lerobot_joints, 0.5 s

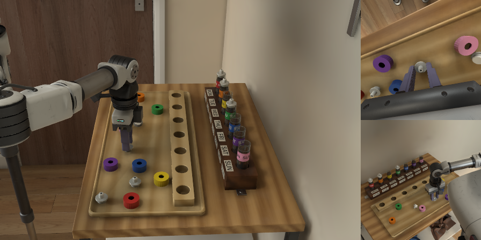R joints 53 100 -91 134 -84 82 -109, 575 82 33, 0 0 -100, -16 99 0, 27. Torso joints 601. Base. Camera 939 -804 696, -20 83 -53, 97 25 2
{"j1.pos": 53.5, "j2.pos": 99.6, "j3.pos": -91.2, "j4.pos": 134.4, "j5.pos": -84.2, "j6.pos": 82.4, "j7.pos": -108.6, "grip.pos": 24, "t1.pos": 600.6, "forward.pos": 0.0, "left.pos": 0.0, "turn_left.pos": 0.0}

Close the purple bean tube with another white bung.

{"j1.pos": 53.2, "j2.pos": 99.8, "j3.pos": -90.8, "j4.pos": 133.2, "j5.pos": -83.7, "j6.pos": 82.7, "j7.pos": -109.4, "grip.pos": 0, "t1.pos": 600.6, "forward.pos": 0.0, "left.pos": 0.0, "turn_left.pos": 0.0}
